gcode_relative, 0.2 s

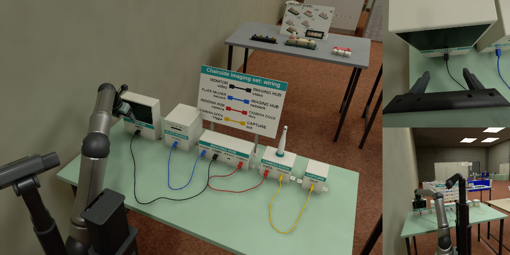R 235 -579 185, 0 -45 -89, -100 0 0, 80. Base. Camera -628 433 1071, 36 -72 -59, -90 -44 0

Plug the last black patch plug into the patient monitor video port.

M2
